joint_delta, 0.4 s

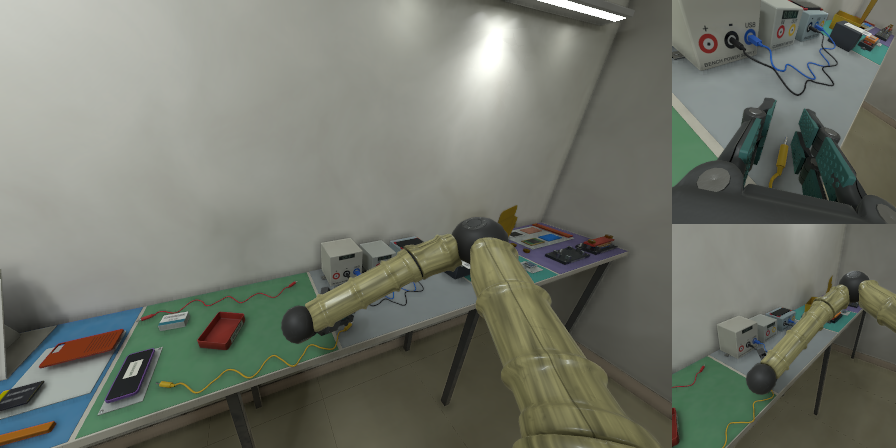R joints 103 29 61 122 51 114 142, 694 -164 65, 55 -67 -49, -77 -64 0, 31. Torso joints 556. Camera 141 -18 637, 90 -18 -40, -20 -98 0

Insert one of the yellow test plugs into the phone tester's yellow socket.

R532433440480592516618500
